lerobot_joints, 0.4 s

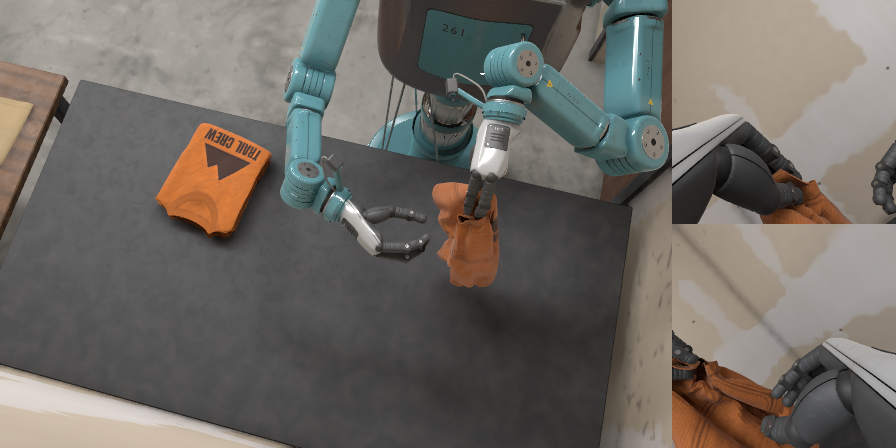R joints 39 14 -14 86 91 -63 32, 529 -38 407, -30 95 -9, 95 30 0, 21, tips 15 29 124, 21 64 126, 4 65 125. L joints 78 13 -57 118 10 -109 61, 510 32 512, 58 -1 -82, -82 0 -58, 0, tips 13 -36 125, 22 -50 126, 4 -50 127. Torso joints 439. Base. Camera 901 -85 1528, -30 -8 -95, -21 98 -2
{"right_j1.pos": 39.4, "right_j2.pos": 13.8, "right_j3.pos": -13.5, "right_j4.pos": 85.5, "right_j5.pos": 90.6, "right_j6.pos": -63.4, "right_j7.pos": 31.5, "right_grip.pos": 22, "right_thumb_x.pos": 15.1, "right_thumb_y.pos": 29.0, "right_thumb_z.pos": 124.3, "right_index_x.pos": 20.9, "right_index_y.pos": 64.5, "right_index_z.pos": 125.7, "right_middle_x.pos": 4.2, "right_middle_y.pos": 65.5, "right_middle_z.pos": 125.0, "left_j1.pos": 78.1, "left_j2.pos": 12.6, "left_j3.pos": -56.9, "left_j4.pos": 118.1, "left_j5.pos": 10.3, "left_j6.pos": -108.8, "left_j7.pos": 61.1, "left_grip.pos": 0, "left_thumb_x.pos": 13.2, "left_thumb_y.pos": -35.7, "left_thumb_z.pos": 125.2, "left_index_x.pos": 21.5, "left_index_y.pos": -50.0, "left_index_z.pos": 125.6, "left_middle_x.pos": 3.7, "left_middle_y.pos": -49.8, "left_middle_z.pos": 126.8, "t1.pos": 438.9, "forward.pos": 0.0, "left.pos": 0.0, "turn_left.pos": 0.0}

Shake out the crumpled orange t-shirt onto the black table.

{"right_j1.pos": 37.1, "right_j2.pos": 12.1, "right_j3.pos": -15.2, "right_j4.pos": 87.9, "right_j5.pos": 87.2, "right_j6.pos": -59.8, "right_j7.pos": 32.9, "right_grip.pos": 14, "right_thumb_x.pos": 15.8, "right_thumb_y.pos": 34.6, "right_thumb_z.pos": 123.2, "right_index_x.pos": 20.9, "right_index_y.pos": 58.6, "right_index_z.pos": 123.7, "right_middle_x.pos": 4.2, "right_middle_y.pos": 63.6, "right_middle_z.pos": 124.5, "left_j1.pos": 78.2, "left_j2.pos": 12.6, "left_j3.pos": -56.9, "left_j4.pos": 118.1, "left_j5.pos": 10.2, "left_j6.pos": -108.9, "left_j7.pos": 61.1, "left_grip.pos": 0, "left_thumb_x.pos": 20.3, "left_thumb_y.pos": -77.8, "left_thumb_z.pos": 102.8, "left_index_x.pos": 18.0, "left_index_y.pos": -24.8, "left_index_z.pos": 111.9, "left_middle_x.pos": 5.0, "left_middle_y.pos": -33.6, "left_middle_z.pos": 117.6, "t1.pos": 438.9, "forward.pos": 0.0, "left.pos": 0.0, "turn_left.pos": 0.0}
